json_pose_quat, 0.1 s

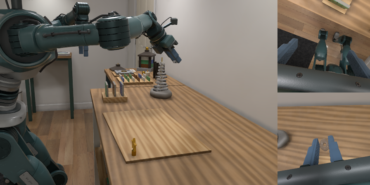R 618 -206 254, 69 7 -72, 11 -99 0, 21. L 309 170 250, 0 0 -100, 0 -100 0, 110. Base. Camera 54 -1135 387, 38 89 -25, 92 -39 2
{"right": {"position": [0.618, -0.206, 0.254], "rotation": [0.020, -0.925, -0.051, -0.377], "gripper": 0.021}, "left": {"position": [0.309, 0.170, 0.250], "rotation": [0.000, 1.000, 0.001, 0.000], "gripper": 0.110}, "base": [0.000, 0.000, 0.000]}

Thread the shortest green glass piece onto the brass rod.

{"right": {"position": [0.630, -0.156, 0.262], "rotation": [0.027, -0.922, -0.071, -0.380], "gripper": 0.000}, "left": {"rotation": [0.001, 1.000, 0.001, 0.000]}}
